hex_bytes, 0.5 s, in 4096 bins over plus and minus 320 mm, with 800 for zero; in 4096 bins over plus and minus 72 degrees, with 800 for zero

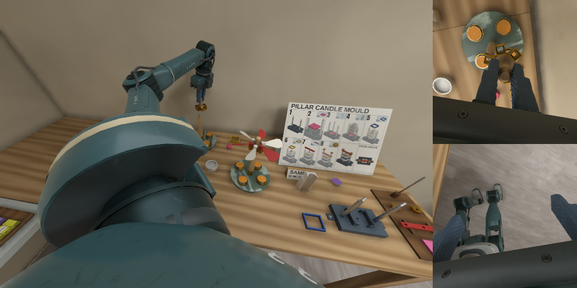R 480 60 -161, 0 100 0, 49 0 -87, 110. L -78 300 685, -17 98 11, 54 0 84, 17. Base. Head 61 41. Camera 1356, 0 65 76, 100 0 0

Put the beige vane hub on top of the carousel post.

8008008008008008000007E178B88A800800800EB0800800800800800
